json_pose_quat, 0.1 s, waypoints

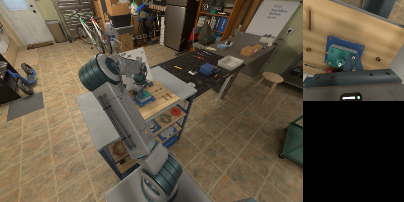R 524 -217 76, 0 1 -100, -36 93 1, 10. Base. Camera -12 100 645, 56 -43 -70, -61 -79 0
{"arm": {"position": [0.524, -0.217, 0.076], "rotation": [0.001, 0.183, -0.983, -0.004], "gripper": 0.010}, "base": [0.000, 0.000, 0.000]}

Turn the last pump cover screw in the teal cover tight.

{"arm": {"position": [0.524, -0.217, 0.077], "rotation": [0.000, -0.073, -0.997, -0.004], "gripper": 0.000}, "base": [0.000, 0.000, 0.001]}
